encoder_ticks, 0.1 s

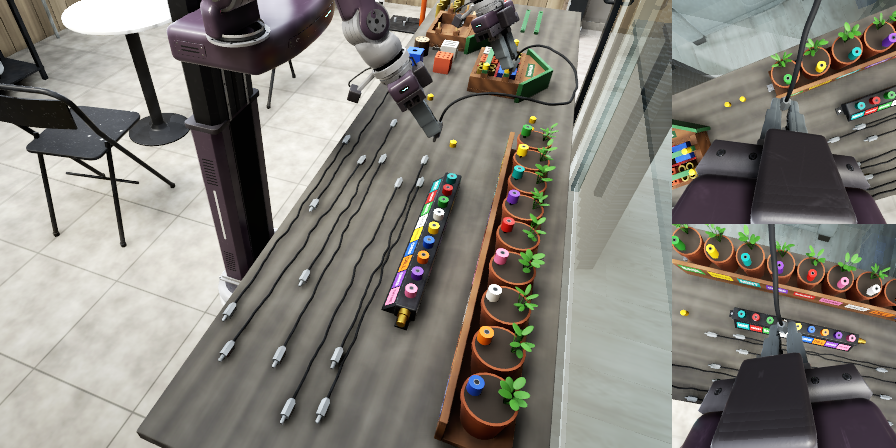R joints 12 -7 71 86 -67 -14 35, 488 -234 254, 59 9 -81, 35 -92 15, 13. L joints -6 26 40 80 -85 -6 61, 592 112 251, 55 -16 -82, -48 -86 -16, 13. Torso joints 898. Base. Camera 611 -1025 742, -27 67 -69, 93 37 0
2190,1973,2861,3026,1280,1893,2443,13,1981,2339,2500,2963,1078,1983,2739,13,898,0,0,2048

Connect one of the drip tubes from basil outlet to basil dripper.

2169,2042,2928,2913,1330,1838,2408,0,1997,2489,2425,2870,1077,1906,2754,0,898,0,0,2048
